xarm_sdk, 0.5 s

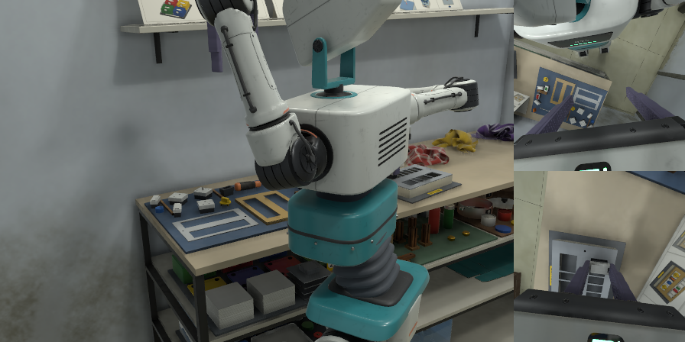R 167 -676 74, 0 0 -100, 94 -34 0, 46. L 302 37 518, 0 0 -100, 0 100 0, 128. Base. Camera -398 989 634, 54 -78 -31, -83 -56 -4
right.set_servo_cartesian([167.1, -676.0, 74.0, 179.9, 0.1, 70.1])
right.set_gripper_position(305)
left.set_servo_cartesian([302.4, 37.5, 517.7, -179.9, 0.1, 180.0])
left.set_gripper_position(850)
base.move(0.0, 0.0, 0.0)

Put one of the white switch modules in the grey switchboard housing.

right.set_servo_cartesian([166.3, -673.6, 71.9, 180.0, -0.1, 70.2])
right.set_gripper_position(242)
left.set_servo_cartesian([302.8, 36.9, 517.6, -180.0, 0.1, 180.0])
